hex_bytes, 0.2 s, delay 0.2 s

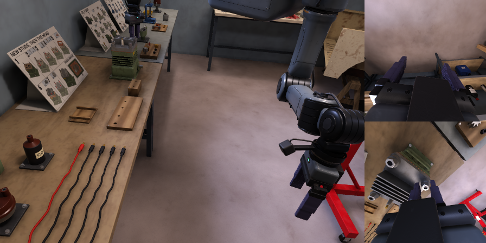R -243 460 1521, 0 100 0, 67 0 74, 27. L 324 481 408, -11 99 -6, -26 -9 -96, 94. Base. Camera 673, 5 57 82, 100 -8 0

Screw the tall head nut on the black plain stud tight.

8538007327BF86B50CB57800800800800800800000800800800
